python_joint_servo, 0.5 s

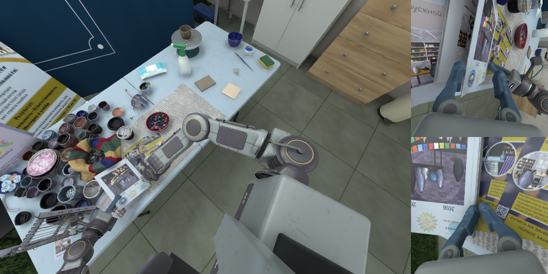R joints 83 0 56 69 26 15 157, 481 42 28, 46 35 -81, 13 -94 -33, 0. L joints 101 32 19 79 -28 -22 159, 496 181 96, 34 -69 -64, -19 -72 67, 44. Torso joints 460. Base. Camera 188 -49 737, 18 -31 -93, -87 -50 0
right.servo_j([1.450, 0.001, 0.977, 1.202, 0.458, 0.267, 2.740])
right.gripper.move(0.000)
left.servo_j([1.771, 0.567, 0.323, 1.371, -0.484, -0.378, 2.782])
left.gripper.move(0.044)
torso.move(0.460)
base.move(0.000, 0.000, 0.000)

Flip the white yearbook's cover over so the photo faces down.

right.servo_j([1.450, -0.001, 0.977, 1.201, 0.458, 0.266, 2.741])
left.servo_j([1.757, 0.620, 0.384, 1.432, -0.471, -0.313, 2.733])
